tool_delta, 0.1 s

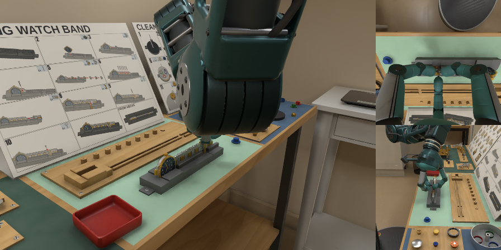R 47 244 575, 0 100 0, -92 0 -40, 14, tips 0 -15 137, 13 8 137, -13 8 136. Base. Camera 295, 1 35 94, 100 -3 0

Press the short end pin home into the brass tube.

R502499502500500500499t500500500i500500499m500500500 B500500500
